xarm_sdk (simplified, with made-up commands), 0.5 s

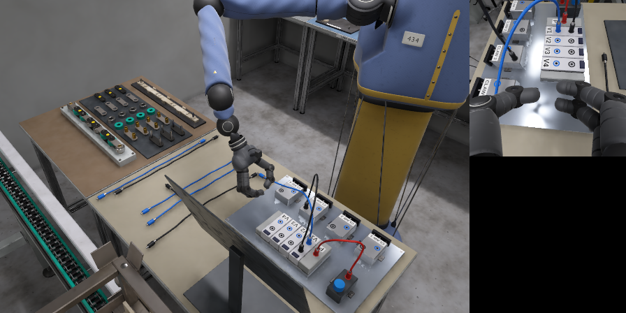R 593 -434 126, 22 58 -78, 90 -44 -7, 23, tips 0 -23 159, 15 22 160, -15 22 160. Base. Camera 1529 -246 1087, -73 -23 -65, -31 95 2
arm.set_servo_cartesian([592.6, -433.9, 125.6, -175.0, -38.3, 61.0])
arm.set_gripper_position(127)
arm.move_thumb(0.0, -23.4, 158.9)
arm.move_index(15.2, 21.7, 159.9)
arm.move_middle(-15.2, 22.2, 160.3)
base.move(0.0, 0.0, 0.0)

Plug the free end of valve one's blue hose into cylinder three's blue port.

arm.set_servo_cartesian([508.8, -485.3, 114.1, -172.9, -15.8, 61.2])
arm.set_gripper_position(128)
arm.move_thumb(0.0, -23.7, 159.0)
arm.move_index(15.2, 22.4, 160.1)
arm.move_middle(-15.2, 22.2, 160.4)
